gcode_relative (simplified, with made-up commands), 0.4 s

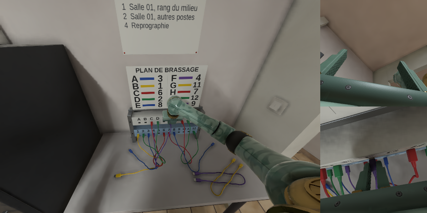R 572 -320 1020, 43 -16 -89, -36 -93 0, 13. L 217 349 1302, 0 -14 99, -90 -44 -6, 110. Base. Head -25 32. Camera 122 -37 1467, 77 -36 -53, -42 -91 0

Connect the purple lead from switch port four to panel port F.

T1 G91 G1 X7.3 Y-2.9 Z-0.7 A0.2 B-0.1 C0.1 S0.0
T2 G91 G1 X-0.4 Y0.1 Z0.0
M100 (base) -0.3 0.1 0.0
